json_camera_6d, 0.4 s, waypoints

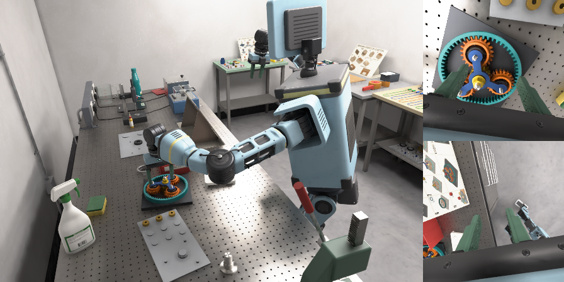R 242 -354 1677, -11 83 54, 94 -9 32, 41. L -211 157 1293, 4 89 46, -93 20 -31, 82. Base. Camera 833, -5 -89 -46
{"right": {"position": [0.242, -0.354, 1.677], "rotation": [-0.313, -0.544, 0.778, 0.944, -0.086, 0.320], "gripper": 0.041}, "left": {"position": [-0.211, 0.157, 1.293], "rotation": [0.363, 0.420, -0.832, -0.931, 0.198, -0.306], "gripper": 0.082}, "base": [0.000, 0.000, 0.000]}

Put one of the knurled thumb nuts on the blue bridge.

{"right": {"position": [0.242, -0.354, 1.676], "rotation": [-0.313, -0.545, 0.778, 0.944, -0.086, 0.320], "gripper": 0.041}, "left": {"position": [-0.177, 0.218, 1.234], "rotation": [0.738, 0.278, -0.614, -0.672, 0.372, -0.640], "gripper": 0.055}, "base": [0.000, 0.000, 0.000]}
